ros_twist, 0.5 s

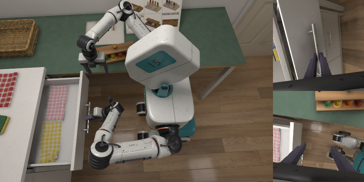R 414 -183 163, 0 1 -100, -100 -2 0, 90. L 501 54 2, 78 2 -62, -62 -1 -78, 12. Base. Camera 187 315 1002, 0 -40 -92, -100 3 -2

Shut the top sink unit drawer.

right_twist: {linear: {x: 0.000, y: 0.000, z: 0.000}, angular: {x: 0.00, y: 0.00, z: 0.00}}
right_gripper: {position: 0.090}
left_twist: {linear: {x: 0.108, y: 0.003, z: 0.000}, angular: {x: 0.00, y: 0.00, z: 0.00}}
left_gripper: {position: 0.000}
cmd_vel: {linear: {x: 0.000, y: 0.000}, angular: {z: 0.000}}
